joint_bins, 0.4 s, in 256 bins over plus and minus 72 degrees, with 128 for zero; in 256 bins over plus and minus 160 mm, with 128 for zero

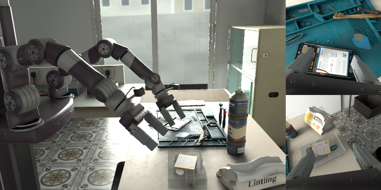R joints 22 -3 70 57 30 6 147, 594 -391 146, 74 -24 -63, -31 -95 0, 94. L joints -9 60 -9 82 -133 -18 -64, 674 39 33, 51 -31 -80, -52 -85 -1, 94. Torso joints 556. Camera 616 -1124 496, -8 96 -28, 100 7 -4

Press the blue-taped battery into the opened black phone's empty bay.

128 128 128 128 128 128 128 255 128 129 128 128 129 129 128 163 128
